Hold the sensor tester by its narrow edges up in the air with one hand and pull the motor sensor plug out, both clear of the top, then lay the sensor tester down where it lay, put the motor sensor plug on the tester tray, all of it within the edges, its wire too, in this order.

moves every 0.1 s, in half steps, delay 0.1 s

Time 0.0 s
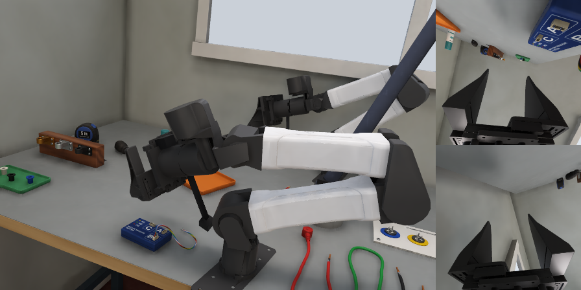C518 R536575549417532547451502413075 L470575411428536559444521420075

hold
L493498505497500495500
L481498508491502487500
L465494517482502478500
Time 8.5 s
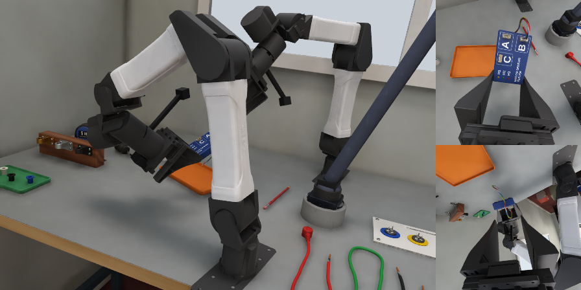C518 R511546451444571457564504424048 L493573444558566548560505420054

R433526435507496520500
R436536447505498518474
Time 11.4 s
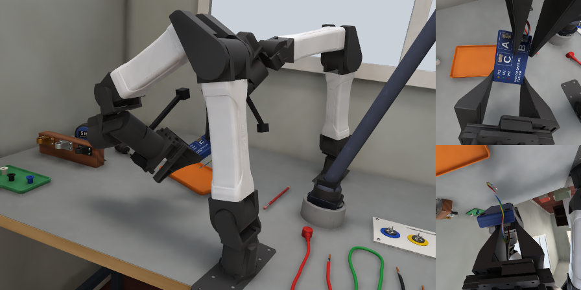C518 R498559442439567458566513426021 L493573444558566548560506420054

R497528502502498496497
hold
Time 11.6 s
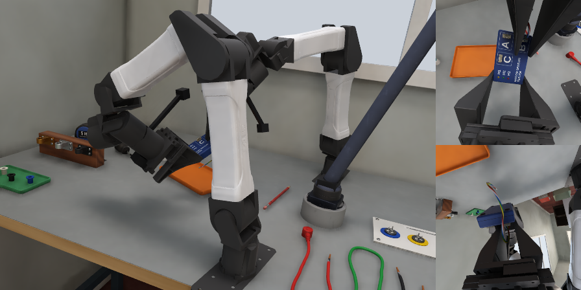C518 R498559441439567458566513426019 L493573444558566548560506420054

R497528502502498496497
hold
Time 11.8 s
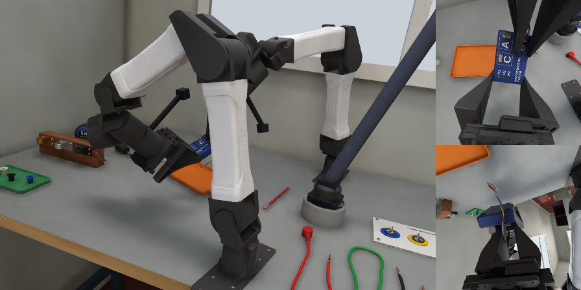C518 R498559441439567458566513426013 L493573444558566548560506420054

R497528502502498496497
hold
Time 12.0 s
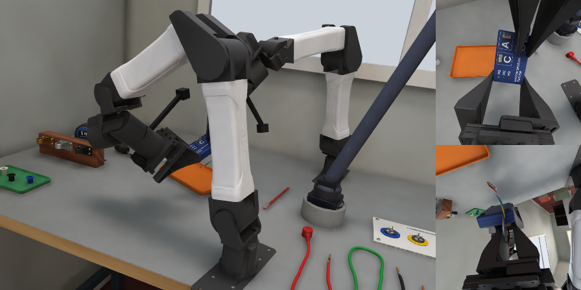C518 R498559442439567458566513426010 L493573444558566548560506420054

R498528501502498496497
hold
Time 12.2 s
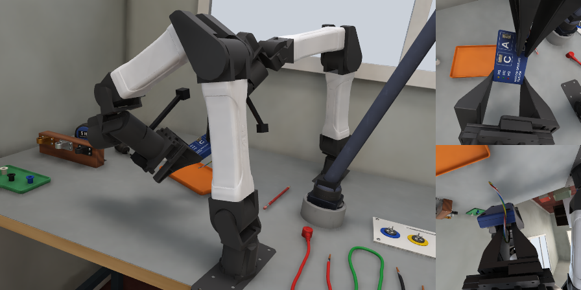C518 R498559442439567458566513426009 L493573444558566548560506420054

R498526501
R497518500
R498508497
R495498493
R494488492
R494476487500500497500
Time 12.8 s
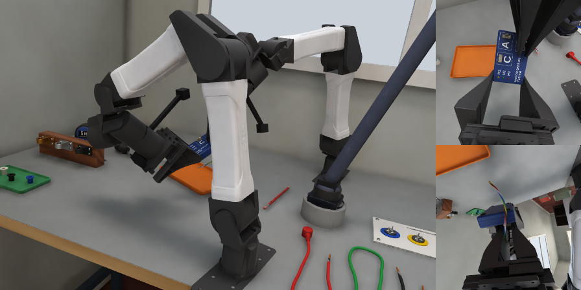C518 R498559442439567458566513426009 L493573444558566548560506420054

R492466486
R498462487 L507482507
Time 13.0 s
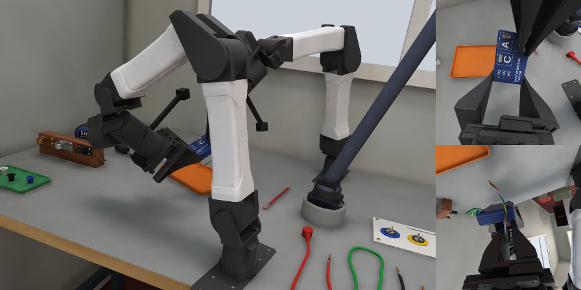C518 R497558441439567458566513426009 L493573444558566548560506420054

R502462489500500497500
R506466491
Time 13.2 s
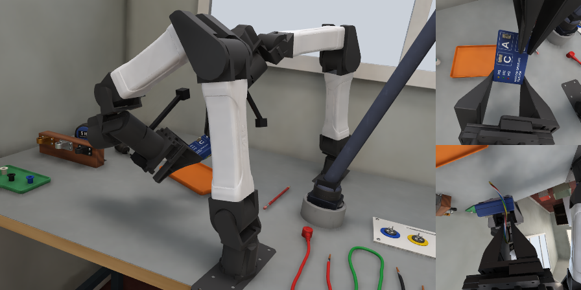C518 R497554440438566457566513426009 L493573444558566548560506420054

R510472493
R511484495
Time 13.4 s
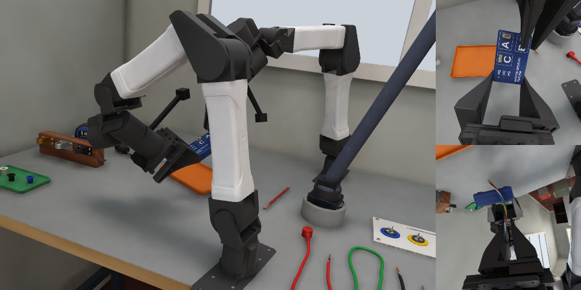C518 R496551440438565457566513426009 L493573444558566548560506420054

hold
hold
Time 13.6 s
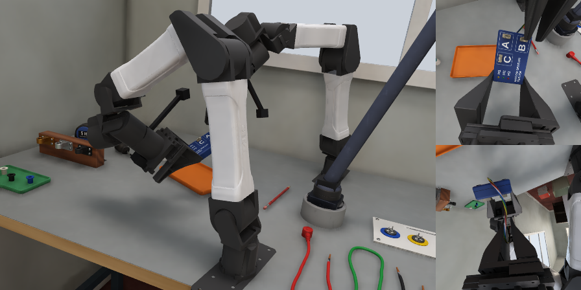C518 R497548440438565456566513426009 L493573444558566548560506420054

hold
hold
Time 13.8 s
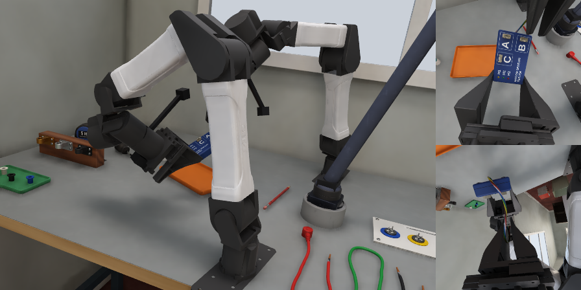C518 R497547440438565456566513426009 L493573444558566548560506420054

R501508492
R501506492 L506482505
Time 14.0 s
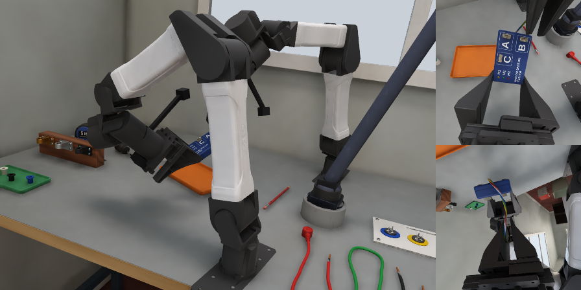C518 R497548440438566457566513426009 L493573444558566548560506420054

R506502498503500498500 L500486497504504499500
R512498506 L494490485503512505500
R513500515508498497500 L483498468501524512500
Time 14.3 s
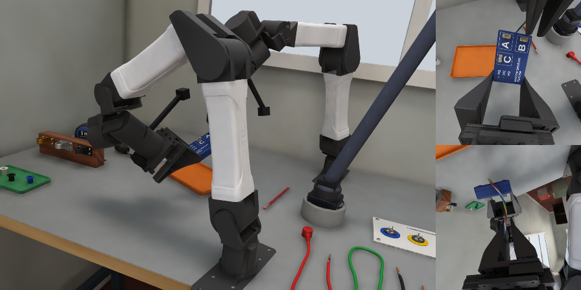C518 R497548440439566457566513426009 L493573444558566548560506420054

R514504524512496499500 L473506451495536518500
R512508531514494500500 L463518436492546523500
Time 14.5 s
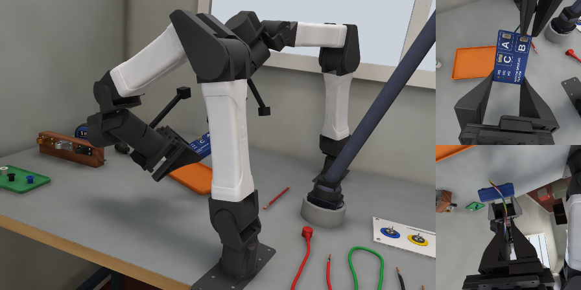C518 R498548440439567457566513426009 L492572442558567547556509418054

R509512538517492500500 L461526423487552524500
R507516541520492501500 L463528416486556525500
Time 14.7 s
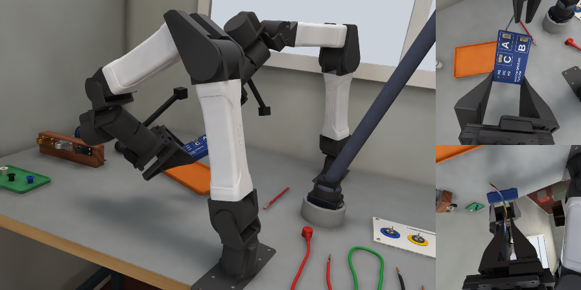C518 R498549441440568458567515427009 L489574440557571541549511413054

R508520546520492501500 L463526411484558526500
R504520551520492501500 L462526410484558526500
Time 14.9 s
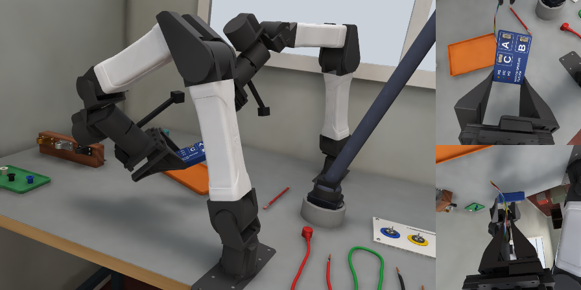C518 R498550443440569459569517429009 L486576435557575533538512408054

R502518552520494501500 L462524410484560526500
R502514552520492501500 L460526408484560526500
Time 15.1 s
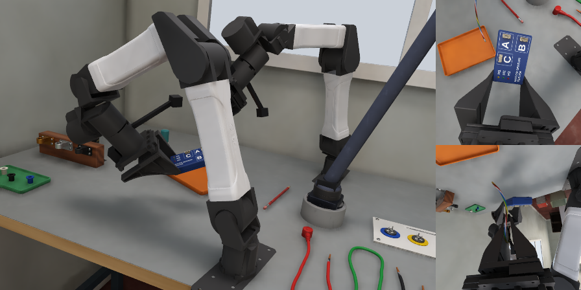C518 R498552445441571461570520431009 L483578430554580525526512404054

R503512549519492503500 L459526409484560526500
R503514549521492502500 L456524409483558524500
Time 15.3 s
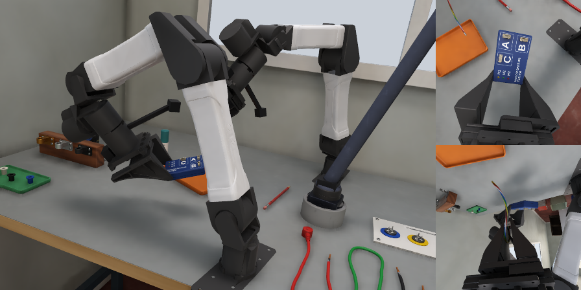C518 R497554447442572462571522433009 L480579426551584516514511402054

R505516550521492502500 L453524411483558524500
R503514549521492502500 L450524411484558526500
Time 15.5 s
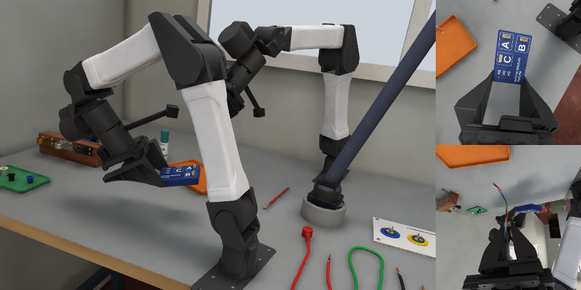C518 R497555449443573464572525435009 L478581420547588508501508400054

R501512550519492503500 L447526413484558526500
R501514550519494503500 L443532415485558530500
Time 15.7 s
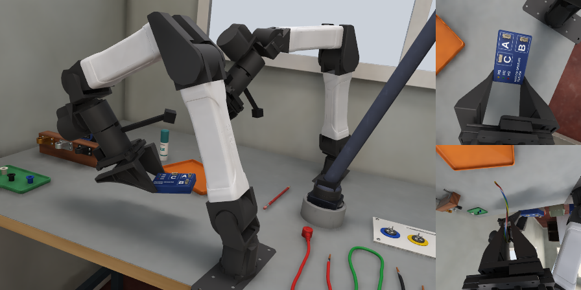C518 R497556451443574465573526437009 L476582417544590501492505400054

R501514550519494503500 L441540419486556532500
R501512550519494503500 L447558427488550528500
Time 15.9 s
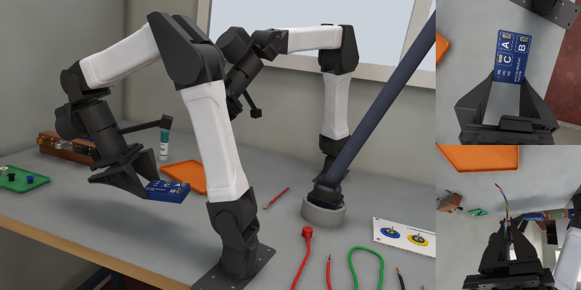C518 R497559454444576467574529440009 L472584410537593492477501403054

R500510549519492503500 L458576436490542524500
R497508548521492505500 L468584451494532519500
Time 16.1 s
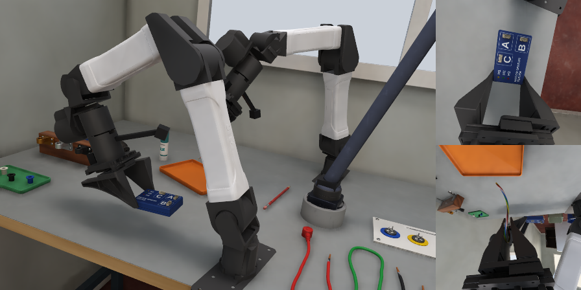C518 R497560456445577469575531442009 L470588406532594485467496406054

R497508548521492505500 L475588464495522513500
R497508548521492505500 L480578475
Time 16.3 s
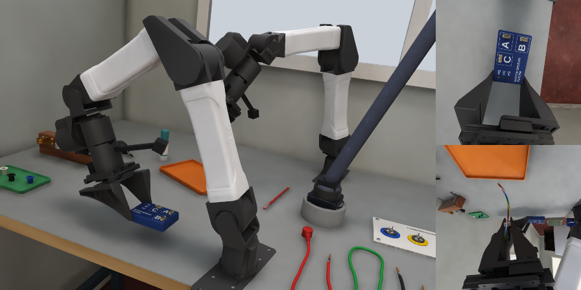C518 R496562458445578471576533445009 L469594403528594482461494408054

R499510547521492505500 L484566480496508505520
R497510548519494506500 L489550484
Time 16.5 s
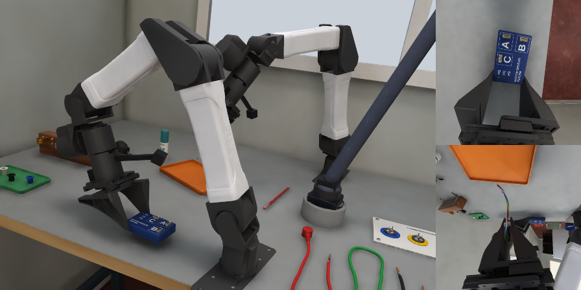C518 R496563460445579472577535447009 L468597402525595481458493409054

R496510547519494506500 L492532486
R493508546519494506500 L493510490
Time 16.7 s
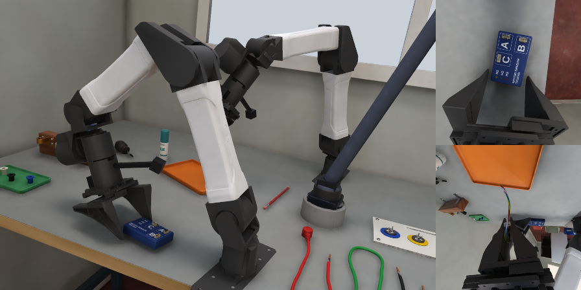C518 R496565463446581475579537451009 L467601401525595480457492410074

R489504544517492507500 L494492492
R488502542517492510500 L494458495498502504500
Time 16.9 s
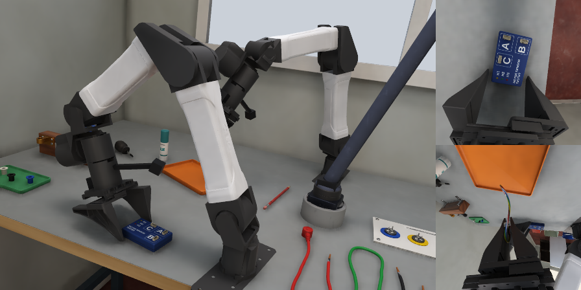C518 R496567464447582477579538453009 L467602401525595480457492410074

R488506542517492507500 L492422496500502507500
R490506541517494507500 L499386496504500512500
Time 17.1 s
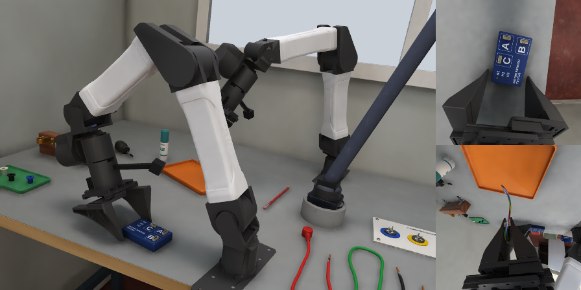C518 R496568467447582479580541456009 L468601401525595480457492410074

R490502538516494509500 L507360493508500521500
R491498533513494508500 L522360487510500525500
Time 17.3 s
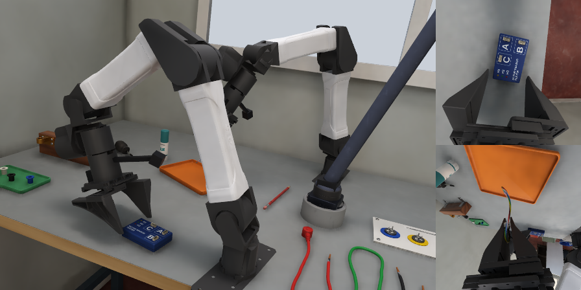C518 R496569469448583481581541458009 L467597401524595481457492410074

R493498529510496508500 L536378482509500520500
R494494523 L538414481506500513500
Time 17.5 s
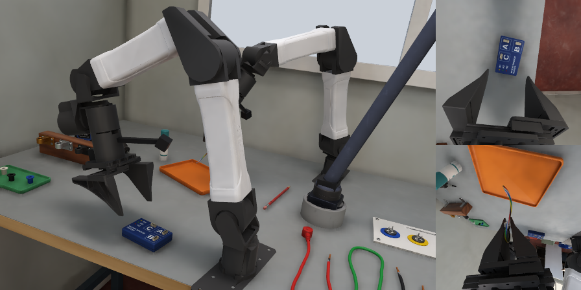C518 R495570471448583483582543461009 L467585401514598485458492410074

hold
hold
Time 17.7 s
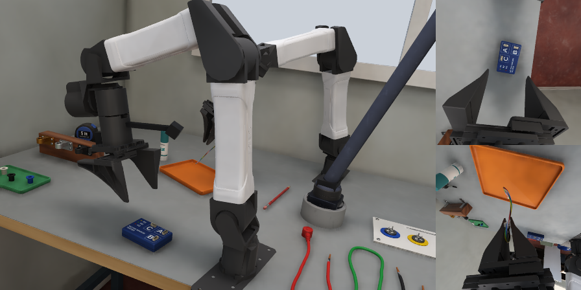C518 R495571471448584483582544463009 L469578400510599487458492409074

hold
R489514505501500504500
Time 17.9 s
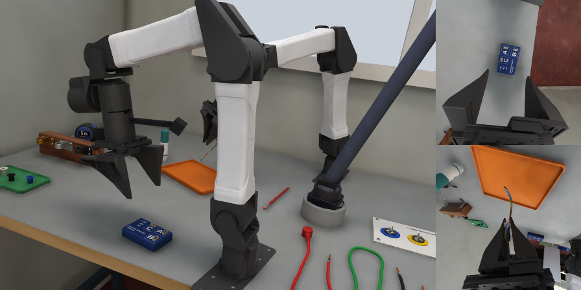C518 R495571471448584483582544463009 L470577400510599487458492409074

R486544498501500502500
R478572496
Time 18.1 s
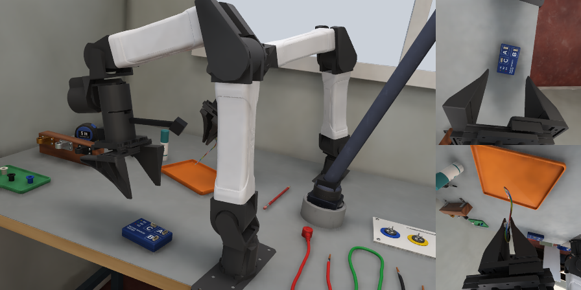C518 R495571471447583483582544463009 L470577400510599487458492409074

R472598495501500502500
R472614495504500502500
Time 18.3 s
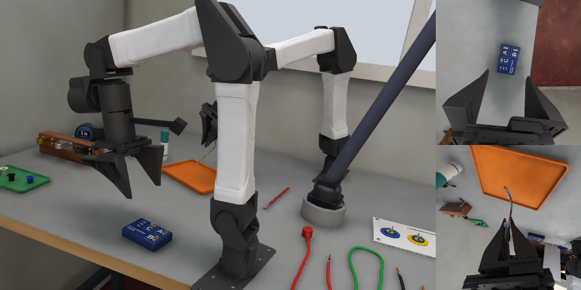C518 R494574471447583483581545463009 L471577400510599487458492409074

R476616500
R481604504
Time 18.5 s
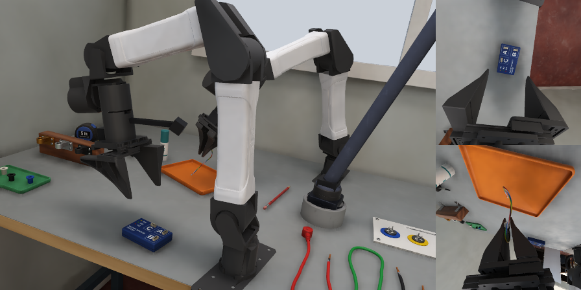C518 R493582470448584483582544463009 L471577400510599487458492409074

R479586505505500507500
R480572507
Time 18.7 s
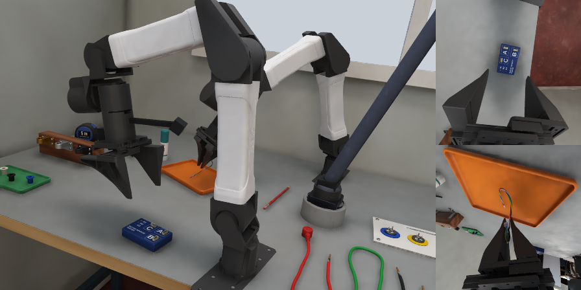C518 R493589470449584484583543464009 L471577400510599487458492409074

R482562510506500508500
R488548511
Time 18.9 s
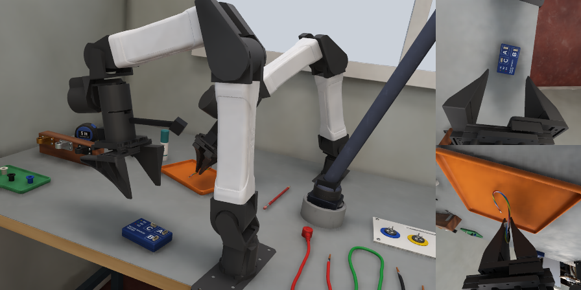C518 R492594470448584483582544464009 L471577400510599487458492409074

hold
R491520511505502504500
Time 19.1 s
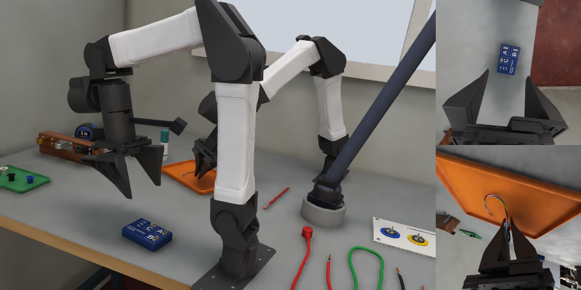C518 R492596470447583484582545464009 L471577400510599487458492409074

hold
hold
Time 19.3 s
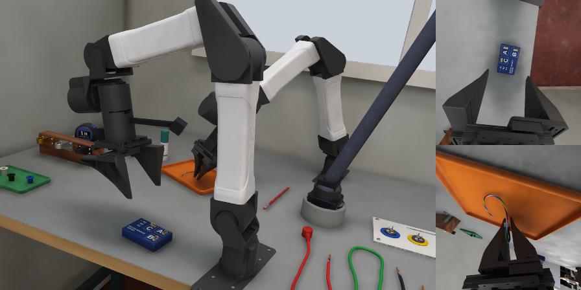C518 R491596470446582484581546464009 L471577400510599487458492409074

R498518511
R498518511506502498512
hold
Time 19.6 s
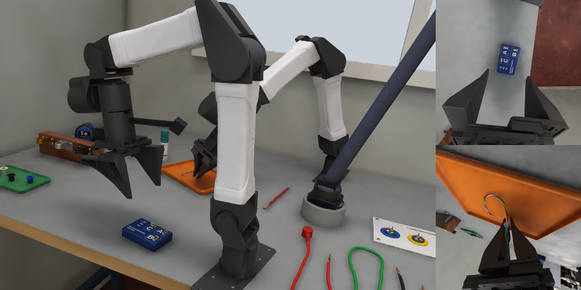C518 R491596470445582484581547464009 L471577400510599487458492409074

hold
hold
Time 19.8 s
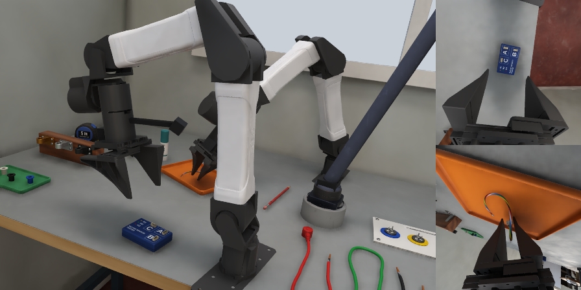C518 R490596470445582484580548464021 L471577400510599487458492409074

R504518509
R503502508503500498500
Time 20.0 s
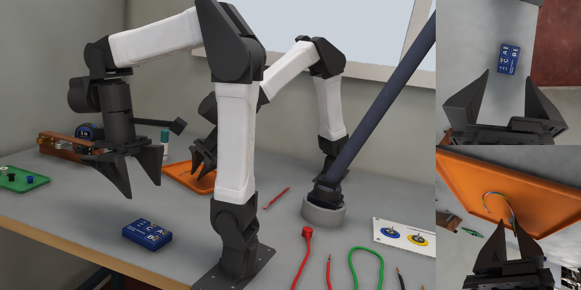C518 R490596470445582484580548464021 L471577400510599487458492409074

R503480508503500498519
R507438507500500497500
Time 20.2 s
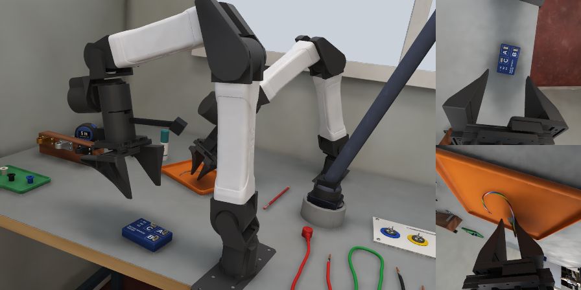C518 R490596470444582484580548464021 L471577400510599487458492409074

R526402506498500494535
R542360512
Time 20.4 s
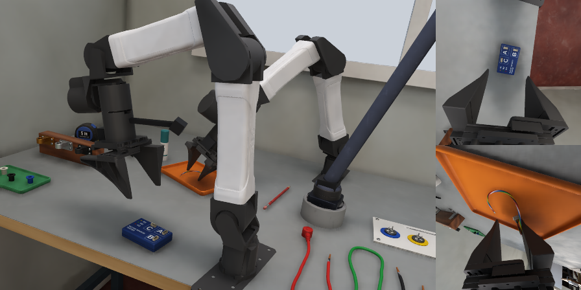C518 R489595470443581485579550464040 L471577400510599487458492409074

R560334517
R568336521
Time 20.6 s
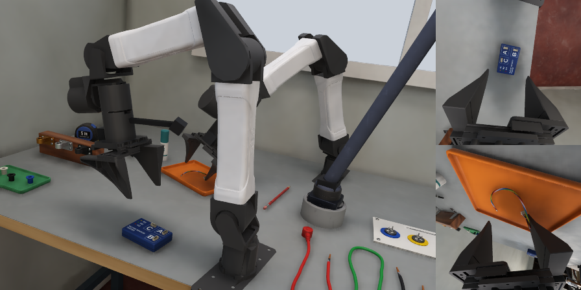C518 R491589471445582486581548465075 L471577400510599487458492409074

R571364521
R561414518
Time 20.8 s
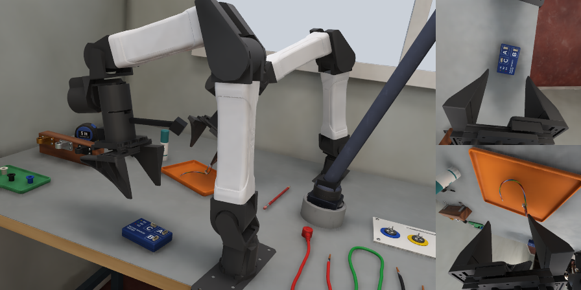C518 R493580472444581485580549465075 L471577400510599487458492409074

R547460511
hold
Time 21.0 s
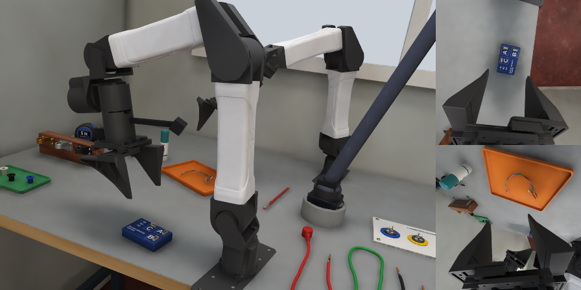C518 R497569474441579484578550464075 L471577400510599487458492409074

hold
hold
